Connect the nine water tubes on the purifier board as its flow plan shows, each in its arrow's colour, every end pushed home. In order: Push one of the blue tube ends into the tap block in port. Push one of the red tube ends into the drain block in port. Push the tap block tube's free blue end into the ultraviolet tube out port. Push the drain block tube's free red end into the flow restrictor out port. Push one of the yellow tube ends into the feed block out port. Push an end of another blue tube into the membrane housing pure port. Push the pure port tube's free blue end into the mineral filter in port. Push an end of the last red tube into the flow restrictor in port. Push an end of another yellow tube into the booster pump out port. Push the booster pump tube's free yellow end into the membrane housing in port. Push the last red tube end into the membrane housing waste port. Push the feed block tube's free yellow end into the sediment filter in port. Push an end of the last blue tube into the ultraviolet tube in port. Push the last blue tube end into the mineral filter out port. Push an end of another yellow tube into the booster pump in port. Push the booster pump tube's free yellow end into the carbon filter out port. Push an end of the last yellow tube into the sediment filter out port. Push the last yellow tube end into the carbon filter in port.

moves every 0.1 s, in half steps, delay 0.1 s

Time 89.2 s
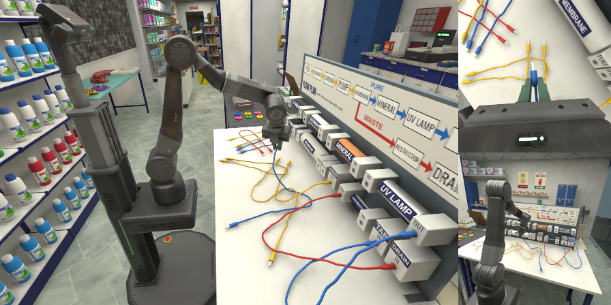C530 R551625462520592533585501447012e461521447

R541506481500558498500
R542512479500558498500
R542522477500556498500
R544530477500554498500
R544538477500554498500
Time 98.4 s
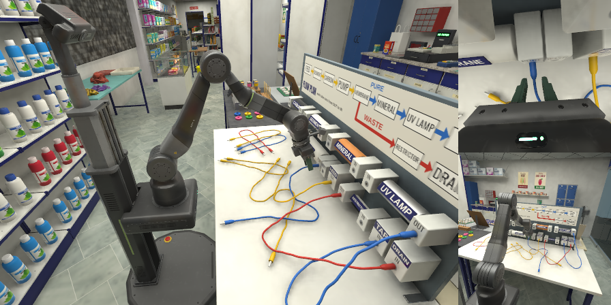C530 R581639451536593503506500400030e484533452

R482456499
R488470499
R494482500
R496492500
hold
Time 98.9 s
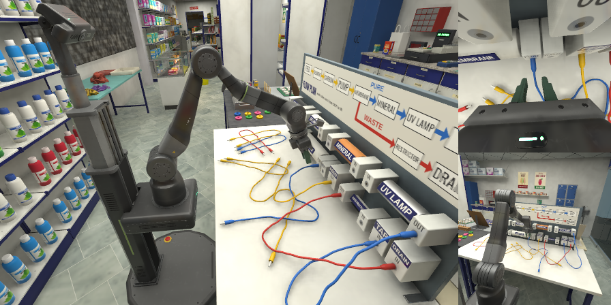C530 R579633451536593503506500400030e479529452

R498498500
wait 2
R479492491500500502523
R457486481500500506540
R430476467499500508540
R411472458499500512540
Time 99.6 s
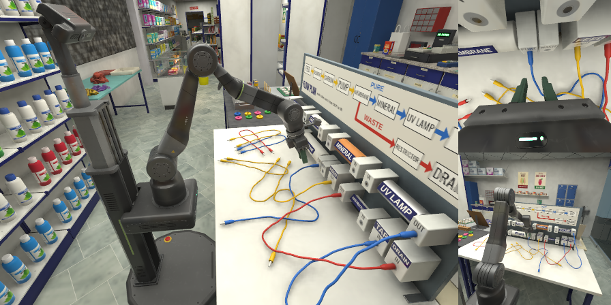C530 R568630446531595502506500400047e473526449

R395466451499500514540
R389466448499500516540
R387466446499500516534
R387466446499500516500
R387464448499500518500
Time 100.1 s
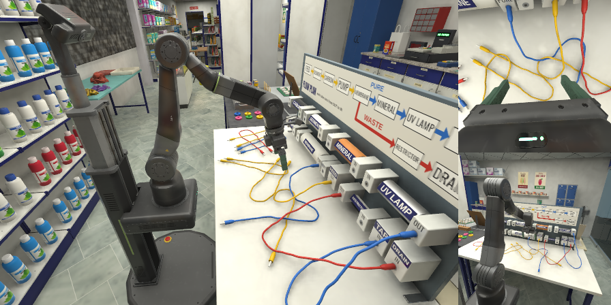C530 R537620432518598502506501400110e450518443

R389464448497500518500
R397468451497500516500
R409472458499500514500
R434480469499500510500
R459488481500500506500
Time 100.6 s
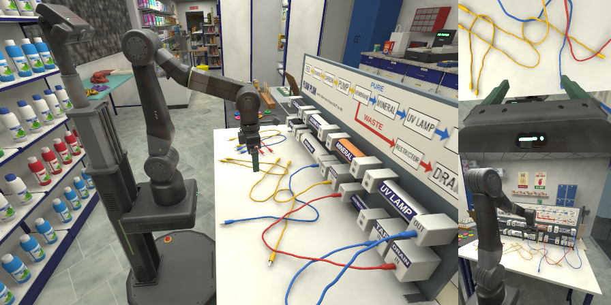C530 R515613421507600501506500400110e430515442

R479494491
R490496495
R496498498498500502500
hold
hold
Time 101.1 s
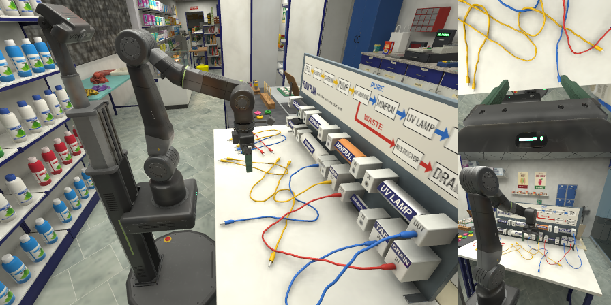C530 R512613420505600500506500400110e428515442

hold
hold
R502500502
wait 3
R496502498500510500490
R495506492500522500467
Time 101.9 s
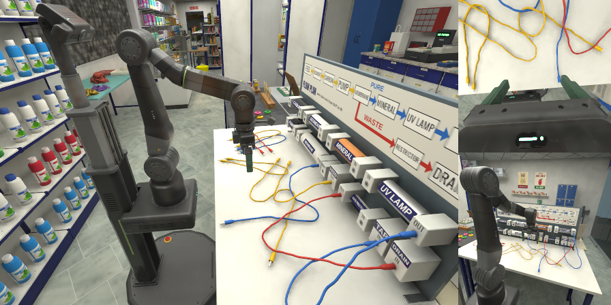C530 R512613420505600500505500400110e428515442

R493512485500536498500
R493516483500546496460
R491518481500554498462
R489518479498558498470
R490518477498560498500
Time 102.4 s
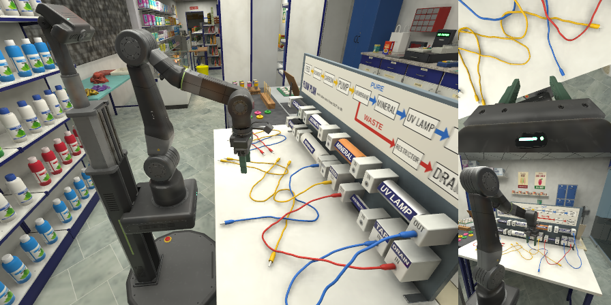C530 R510617415507600497459500409043e429515442

R489518479498560498492
R491516481498560498500
R491516481498558498500
R489516481498558498500
R489516481498560498500
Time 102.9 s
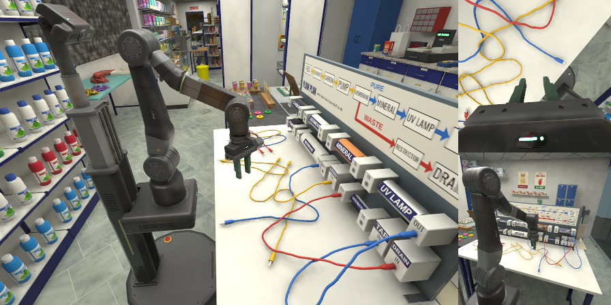C530 R508622410505600493420500440035e431515441

R489516481498560500500
R489516483498560500500
R489514483498560500500
R489514483496560500500
R491516483496560500500
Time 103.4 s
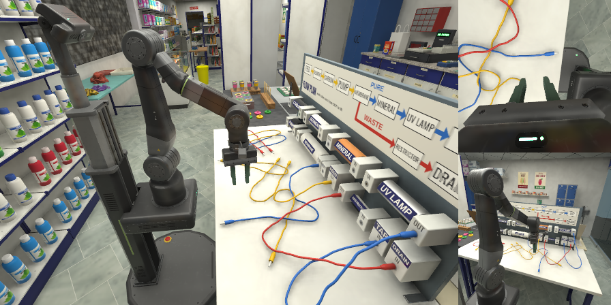C530 R505626405500599489400500494035e435515440

R491516483498560500500
R489514483498558500500
R489514483498558500500
R487516483498558502500
R489516483498558502500
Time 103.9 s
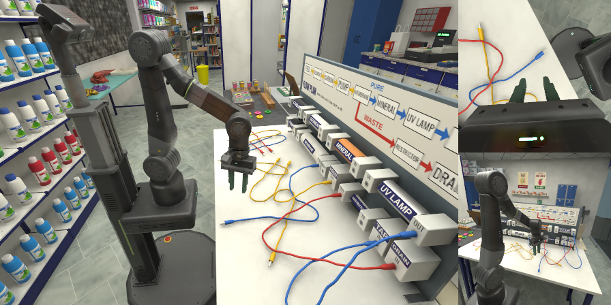C530 R502631399492599489416500554035e441516438

R489516483498558502500
R487518483498556502500
R487518483498556502500
R487518483498554502500
R483526483498550502500
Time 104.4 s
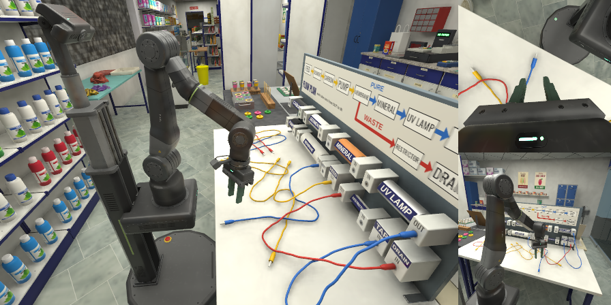C530 R499636394485599493456500590035e448517435

R479534485498542502500
R479534489500526502500
R482528495500510500500
R488516499
R492508501
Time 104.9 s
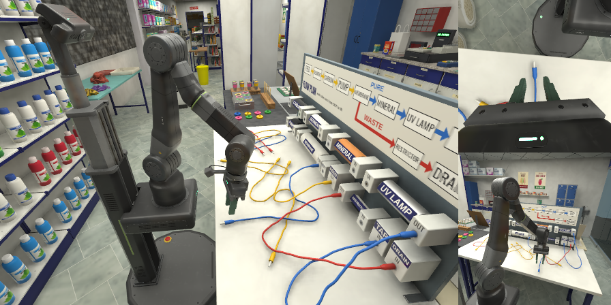C530 R494644392483598496477500597035e453519431

hold
hold
hold
R500516500497502510500
R498536500495502520500
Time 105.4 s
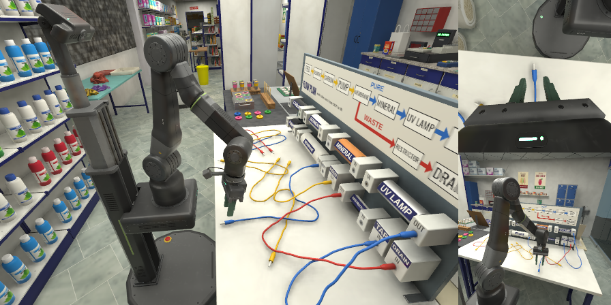C530 R493646392480598495477500597035e455520431

R500550500494502524500
R500556502495504522500
R498548502497502514500
R498534500
R498516500
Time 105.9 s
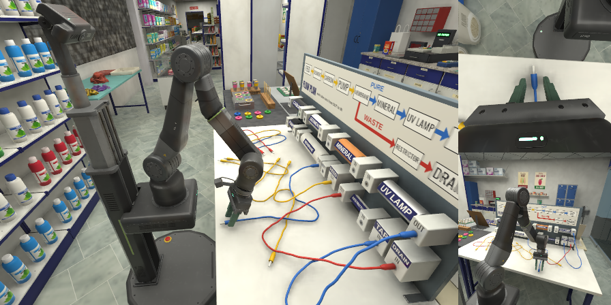C530 R493659392465593493479500598035e473527426

R498504502500502500500
R498500502500500500465
R498500502500500500500
hold
hold
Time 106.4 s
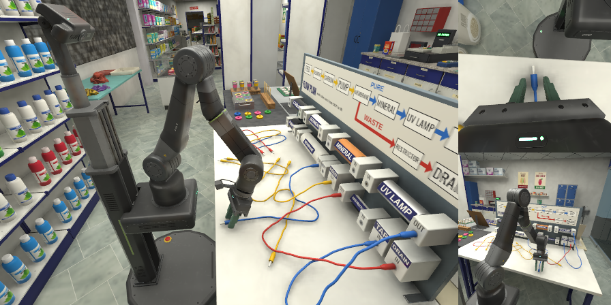C530 R493659392465593493479500598032e474527426

hold
hold
hold
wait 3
R498480500
R500454500500498500500
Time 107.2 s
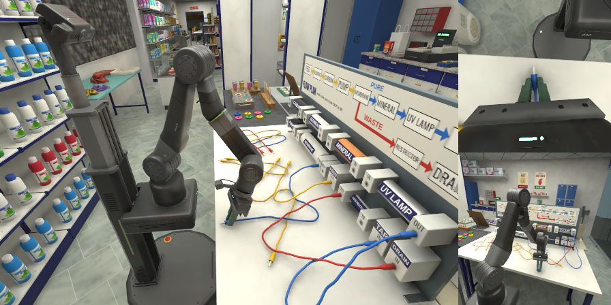C530 R493659392465593493479500598012e472527427

R508426501500490500500
R522408500500480500500
R540412499500462500500
R556426500500446502500
R564436498498440502500
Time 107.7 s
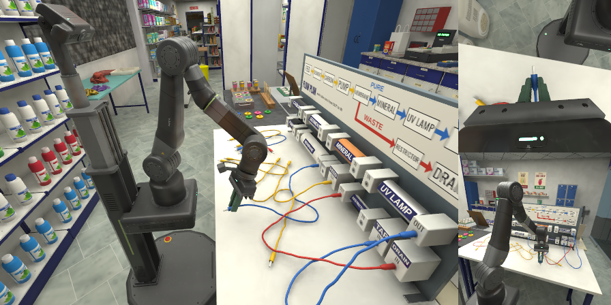C530 R500638391468593485458500591012e459521433

R564444498498440500500
R562452498500440500500
R560462498500440500500
R558470498500440500500
R556478500500440498500
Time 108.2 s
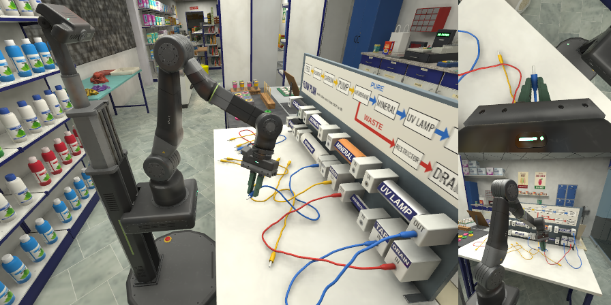C530 R519624391482593468412500547012e457520437

R554484502500440498500
R554486502500438500500
R554486502500438500500
R554488502500440498500
R554488502498440498500
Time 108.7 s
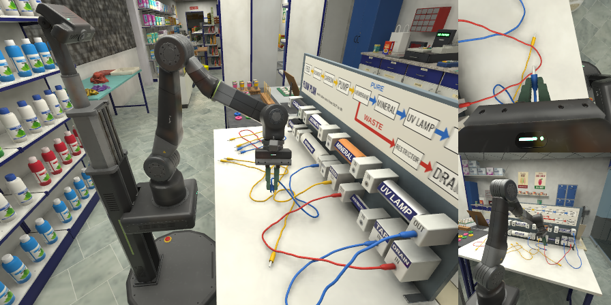C530 R535620391503593464400500491012e458520438

R554486504498440500500
R554486504500440500500
R554488504500440500500
R552486506500440500500
R554484508500440498500
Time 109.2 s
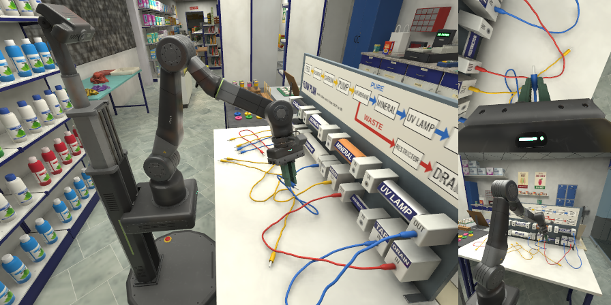C530 R549617392521593469418499442012e460520437

R554482508500440498500
R554480508500440500500
R556476506500440500500
R558474506500442500500
R558472508500444498500
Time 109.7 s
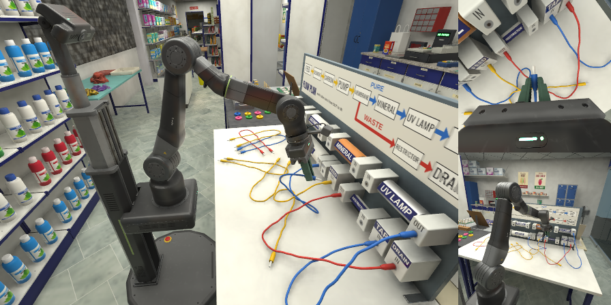C530 R565612393534593486462500407012e466523434

R559472510500444498500
R562482508500452500500
R564496506500462500500
R550508505500478498500
R532512502
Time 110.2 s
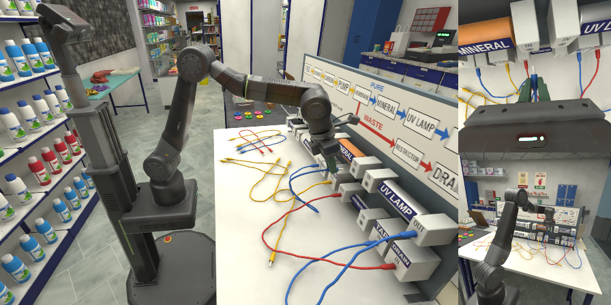C530 R582608395537593502505500400012e479529430

R516506503
R506504502
R502500502
hold
hold
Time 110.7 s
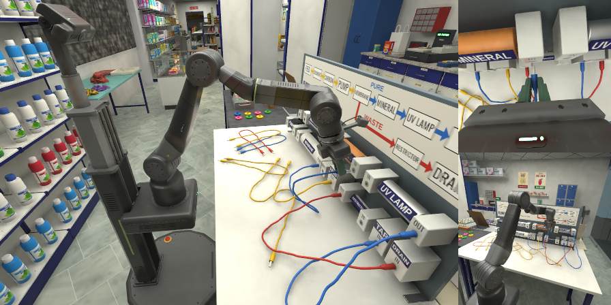C530 R586610396538592503506500400012e481531429

hold
hold
hold
R496496502
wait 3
R506500500500498502500
R512500501
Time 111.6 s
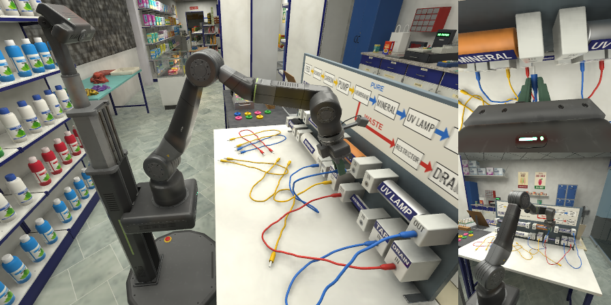C530 R586610396538593503507500400012e482531429

R514500503500498502500
R514498503500500502500
R514498503500500502500
R514498503500500502500
R518500503
